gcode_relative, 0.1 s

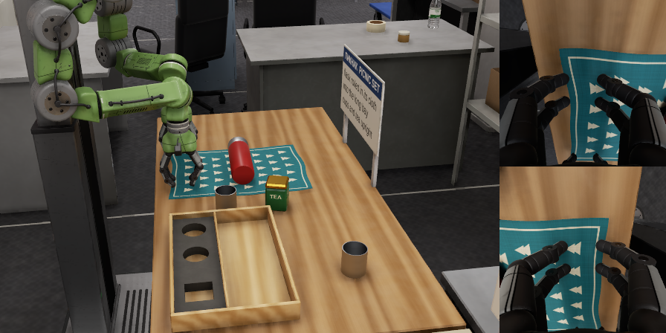R 212 -153 34, 0 -3 -100, -100 0 0, 37, tips 18 -27 146, 18 25 146, -18 26 146, -18 -26 146. L 202 46 39, 0 0 -100, 100 0 0, 36, tips 18 26 147, 18 -26 147, -18 -26 147, -18 26 147. Base. Camera 269 -1614 806, 8 89 -45, 99 -10 -2

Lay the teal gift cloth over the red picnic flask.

T1 G91 G1 X-1.0 Y0.0 Z-3.3 A0.5 B0.2 C0.0 S32.4
T1 M100 (thumb) 0.0 -2.9 1.4
T1 M100 (index) 0.0 6.6 1.8
T1 M100 (middle) 0.0 6.2 1.8
T1 M100 (ring) 0.0 -6.2 1.8
T2 G91 G1 X0.8 Y0.0 Z-4.3 A0.0 B0.0 C0.0 S36.6
